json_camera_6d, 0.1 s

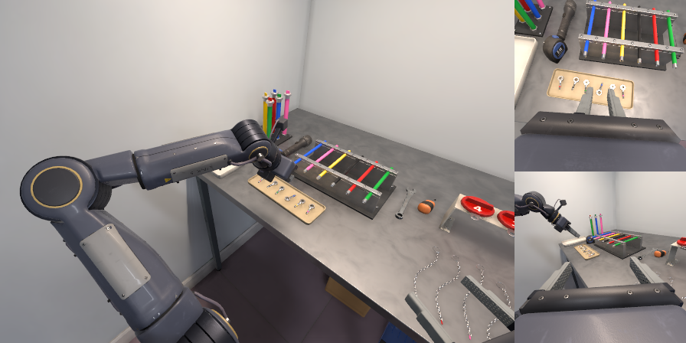R 312 204 389, -25 -54 80, 97 -13 21, 110. L 79 9 664, 42 31 85, 75 41 -52, 26. Camera 546, 0 -78 -62
{"right": {"position": [0.312, 0.204, 0.389], "rotation": [0.009, -0.830, -0.558, 0.967, -0.134, 0.215], "gripper": 0.110}, "left": {"position": [0.079, 0.009, 0.664], "rotation": [0.512, -0.857, 0.067, 0.752, 0.409, -0.518], "gripper": 0.026}}

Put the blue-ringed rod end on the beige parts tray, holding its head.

{"done": true}
